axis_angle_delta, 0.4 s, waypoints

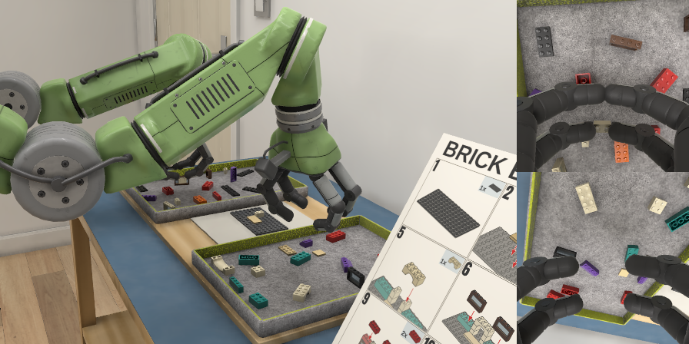R 520 -229 114, 22 10 -97, -42 91 0, 35, tips 18 -26 131, 18 25 130, -18 25 130, -18 -25 130. L 472 198 60, 2 28 -96, 100 -6 0, 0, tips 18 8 130, 18 -5 130, -18 -13 131, -18 13 131. Base. Camera 113 -865 425, 43 85 -31, 89 -45 1

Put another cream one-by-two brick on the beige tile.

right position: 0.1 -0.1 0.0; gripper: 3.5; index: 0.0 0.0 0.0; middle: 0.0 0.0 0.0; ring: 0.0 0.0 0.0
left position: 6.6 -12.9 0.5; rotation: -0.03 -0.01 1.00 2.1; thumb: 0.0 -0.2 -0.1; index: 0.0 0.2 -0.1; middle: 0.0 0.4 -0.2; ring: 0.0 -0.4 -0.2
base: 0.0 0.0 0.0
